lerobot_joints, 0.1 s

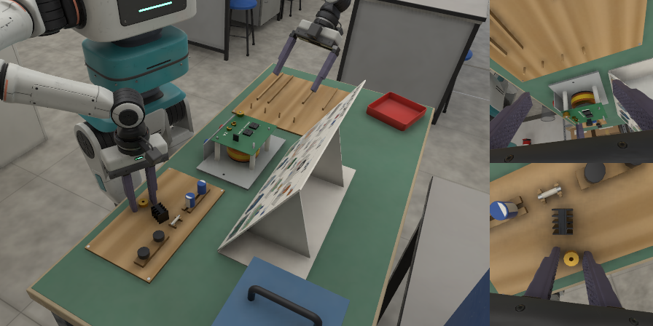R joints 102 56 -121 117 -94 68 -106, 394 -261 13, 0 0 -100, -25 -97 0, 36. L joints 86 85 -92 104 127 -73 103, 389 306 127, 2 -64 -77, 100 3 0, 128. Torso joints 388. Base. Camera 973 -582 686, -49 58 -65, 73 68 5
{"right_j1.pos": 101.7, "right_j2.pos": 56.1, "right_j3.pos": -121.0, "right_j4.pos": 116.6, "right_j5.pos": -93.8, "right_j6.pos": 68.2, "right_j7.pos": -106.2, "right_grip.pos": 28, "left_j1.pos": 86.3, "left_j2.pos": 85.5, "left_j3.pos": -91.7, "left_j4.pos": 104.1, "left_j5.pos": 127.4, "left_j6.pos": -73.0, "left_j7.pos": 102.5, "left_grip.pos": 100, "t1.pos": 388.4, "forward.pos": 0.0, "left.pos": 0.0, "turn_left.pos": 0.0}

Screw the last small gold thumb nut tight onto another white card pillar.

{"right_j1.pos": 101.8, "right_j2.pos": 56.2, "right_j3.pos": -121.0, "right_j4.pos": 116.6, "right_j5.pos": -93.8, "right_j6.pos": 68.2, "right_j7.pos": -106.2, "right_grip.pos": 0, "left_j1.pos": 86.3, "left_j2.pos": 85.5, "left_j3.pos": -91.7, "left_j4.pos": 104.1, "left_j5.pos": 127.4, "left_j6.pos": -73.0, "left_j7.pos": 102.5, "left_grip.pos": 100, "t1.pos": 388.4, "forward.pos": -0.1, "left.pos": 0.0, "turn_left.pos": 0.0}
